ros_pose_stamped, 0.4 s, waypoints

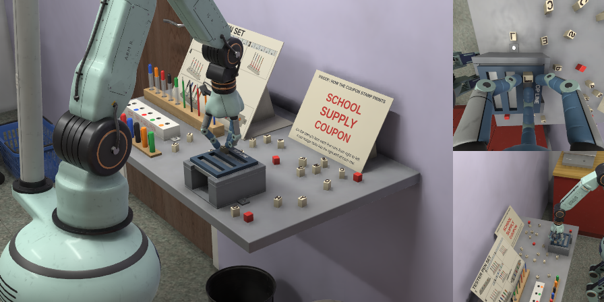R 387 130 109, 5 8 -100, 87 -49 0, 19, tips 0 -22 146, 18 11 146, -8 5 141. Base. Camera -531 -1244 868, 50 75 -43, 82 -57 -4
pose: {position: {x: 0.3866, y: 0.1297, z: 0.1086}, orientation: {x: -0.861, y: -0.506, z: -0.040, w: 0.021}}
gripper: {position: 0.0192}
thumb: {thumb_x: 0.0000, thumb_y: -0.0216, thumb_z: 0.1462}
index: {index_x: 0.0185, index_y: 0.0112, index_z: 0.1459}
middle: {middle_x: -0.0083, middle_y: 0.0049, middle_z: 0.1410}
base: {forward: 0.0000, left: 0.0000, turn_left: 0.000}

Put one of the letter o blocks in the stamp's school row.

pose: {position: {x: 0.4780, y: 0.0270, z: 0.1215}, orientation: {x: -0.811, y: -0.585, z: -0.019, w: 0.016}}
gripper: {position: 0.0268}
thumb: {thumb_x: 0.0000, thumb_y: -0.0214, thumb_z: 0.1463}
index: {index_x: 0.0186, index_y: 0.0107, index_z: 0.1467}
middle: {middle_x: -0.0191, middle_y: 0.0104, middle_z: 0.1465}
base: {forward: 0.0000, left: -0.0001, turn_left: 0.000}
